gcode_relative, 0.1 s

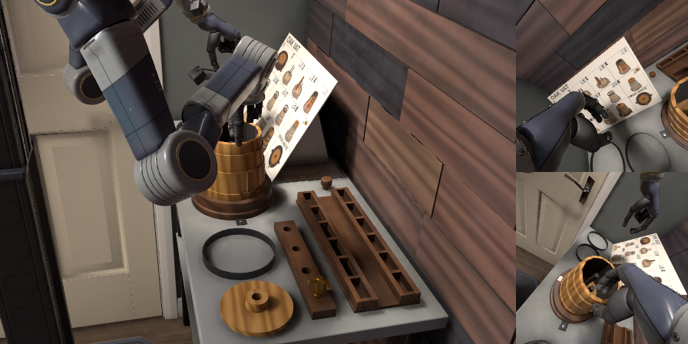R 358 8 187, -1 1 -100, 10 100 1, 23, tips 14 28 125, 24 66 126, 6 66 125, -10 41 64, -22 40 57. L 379 272 251, 0 0 -100, -100 -9 0, 24, tips 15 -27 125, 24 -66 126, 6 -66 125, -10 -40 66, -22 -39 60. Base. Camera 149 -1027 703, 21 84 -50, 97 -23 3

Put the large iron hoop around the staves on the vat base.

T1 G91 G1 X1.7 Y-4.2 Z9.2 A-0.2 B0.1 C-3.1 S23.3
T1 M100 (little) 0.5 -0.2 0.9
T2 G91 G1 X0.0 Y0.0 Z0.0 A0.0 B0.0 C0.0 S24.4
